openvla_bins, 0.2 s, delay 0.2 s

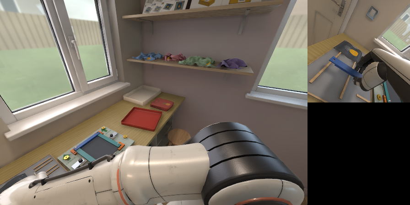R -433 391 421, -14 84 53, -85 -38 38, 20, tips 22 47 175, 33 88 177, 9 88 177, -15 61 80, -31 59 72. Base. Camera 1452, 0 -87 -49

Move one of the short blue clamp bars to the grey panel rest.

126 149 133 126 127 128 9 128 128 128 128 128 128 128 128 128 128 128 128 128 128 128 128 128 128
